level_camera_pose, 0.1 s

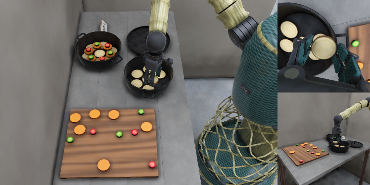R 65 1057 956, -4 100 2, -46 0 -89, 60. Base. Camera 1993, 0 78 63, 100 0 0
R516764489496600502454500411060 B500500500

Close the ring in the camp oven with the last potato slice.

R523764495497600503450500413060
